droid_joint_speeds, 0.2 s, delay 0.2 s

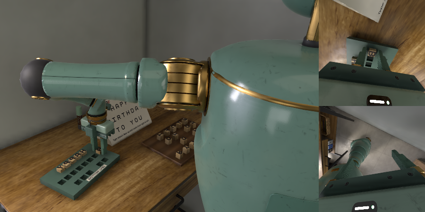R joints 4 140 3 137 151 -69 54, 272 -309 317, 0 0 -100, 0 -100 0, 110. L joints 64 90 -95 104 -118 69 -27, 295 511 33, 0 0 -100, -42 -91 0, 31. Torso joints 512. Base. Camera -517 249 643, 89 6 -46, 8 -100 3

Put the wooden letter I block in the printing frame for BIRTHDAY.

[0.02, -0.01, -0.01, 0.01, 0.00, 0.00, 0.00, 0.00, 0.10, 0.18, 0.15, 0.22, -0.07, 0.26, -0.06, 0.72, 0.000, 0.000, 0.000, 0.00]
